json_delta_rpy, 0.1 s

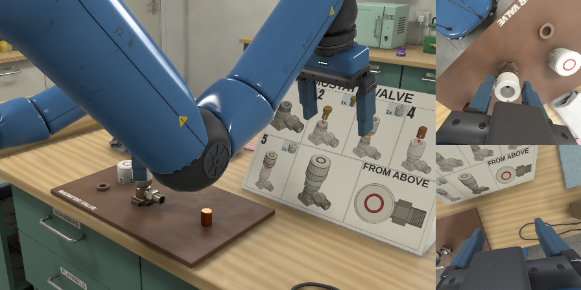R 635 -184 269, 28 2 -96, 1 -100 -2, 94. L 509 193 91, 0 0 -100, 68 73 0, 53. Camera -15 -596 503, 64 68 -36, 73 -68 1

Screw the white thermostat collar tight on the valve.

{"left": {"position": {"x": 0.6, "y": -0.3, "z": -0.9}, "rotation": {"roll": 0.0, "pitch": 0.0, "yaw": 9.6}, "grip": 0.14}}
